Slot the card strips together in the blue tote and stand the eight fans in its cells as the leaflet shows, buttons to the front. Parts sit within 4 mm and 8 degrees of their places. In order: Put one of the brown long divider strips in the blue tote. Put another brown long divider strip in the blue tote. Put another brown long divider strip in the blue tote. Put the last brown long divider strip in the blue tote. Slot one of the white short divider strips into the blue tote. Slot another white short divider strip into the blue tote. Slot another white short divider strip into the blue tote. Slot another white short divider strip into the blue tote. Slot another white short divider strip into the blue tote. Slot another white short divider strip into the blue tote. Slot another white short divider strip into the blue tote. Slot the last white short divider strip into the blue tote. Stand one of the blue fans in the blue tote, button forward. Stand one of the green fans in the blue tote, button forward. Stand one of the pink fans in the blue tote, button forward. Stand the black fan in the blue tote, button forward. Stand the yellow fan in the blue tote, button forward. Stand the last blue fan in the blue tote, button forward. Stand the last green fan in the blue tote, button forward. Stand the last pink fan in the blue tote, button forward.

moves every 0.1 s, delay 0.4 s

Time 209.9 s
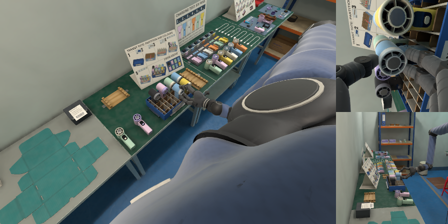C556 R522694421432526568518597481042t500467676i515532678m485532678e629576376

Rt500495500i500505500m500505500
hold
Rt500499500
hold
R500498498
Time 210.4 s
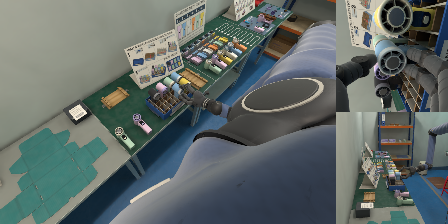C556 R522694421432526568518597481051t500462676i515536678m485536678e629576376

R504498494
R506497489499500499500
R502494482498500497500
R493491476496500495500
R476491469492500493500
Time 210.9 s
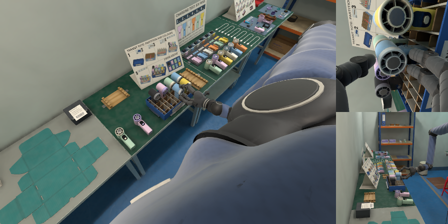C556 R522694420432526568518597481056t500460676i515538678m485538678e629576376

R462492465489500490500
R451494463487499487500
R448494464485499485500e494489508
R453495469485499485500
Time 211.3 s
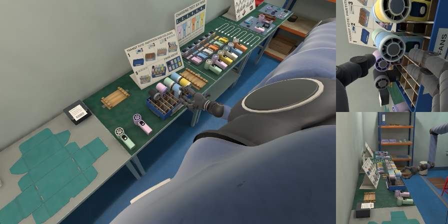C556 R521692413434532567523595477056t500460676i515538678m485538678e632573374

R460495475487499487500
R465497478488499488500
R469497481489499489500
R472497484490499490500
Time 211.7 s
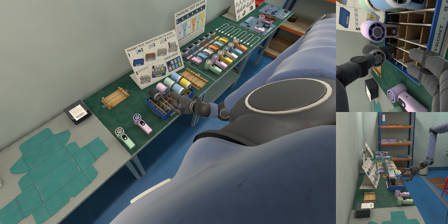C556 R502691398442556559539583460056t500460676i515539678m485539678e631571376

R474498486490500491500e474496520
R474498486490500491500e465496525
R474498486491500491500e456497528
R474498486491500491500e449498529
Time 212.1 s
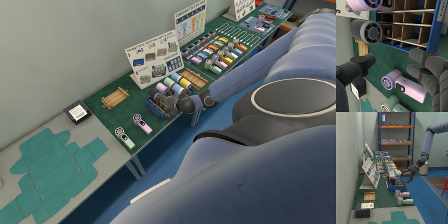C556 R488691389452573549552569449056t500460676i515539678m485539678e624570382

R473499486490500490500e441498531
R473499486490500489500
R472499486490501489500e434501526
R468500484490501488500e429503524
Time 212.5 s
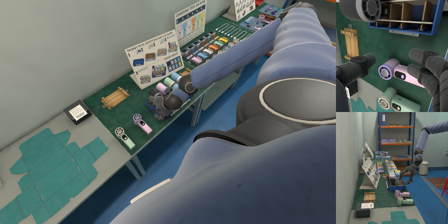C556 R478691383460583539559556442056t500460676i515539678m485539678e610570391

R464501481488500487500e423501521
R461501481488500486500e419498518
R459501479488501486500e417498512
R456502477488501486500
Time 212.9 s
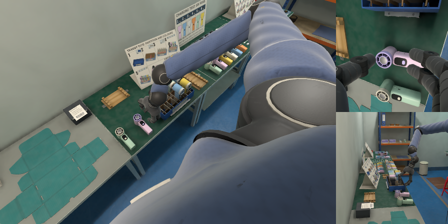C556 R468691377471592527565540436056t500460676i515539678m485539678e586570402

R453503475487501486500
R450505474487501486500
R451506475488500487500e422504492
R459509479491500490500e433492492
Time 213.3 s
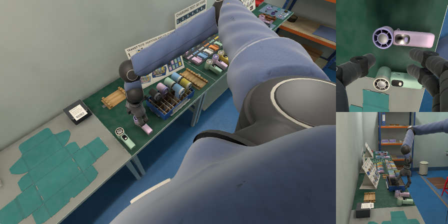C556 R452692369488599511571517431056t500460676i515539678m485539678e554570409

R472509486494500494500e450485493
R488505492e474489496
R497500497
hold
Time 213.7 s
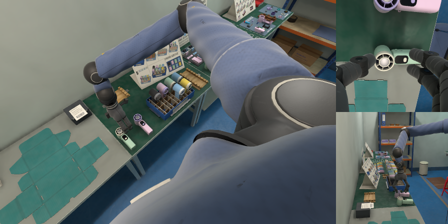C556 R433695358506600494571491431056t500460676i515539678m485539678e521572408

hold
hold
R499499498
hold
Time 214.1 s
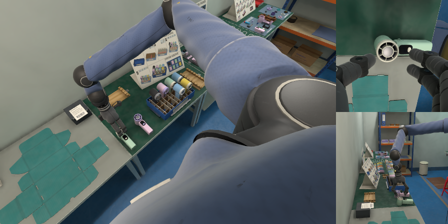C556 R429697356510599490571486431056t500460676i515539678m485539678e508567406

R500498498
hold
hold
hold
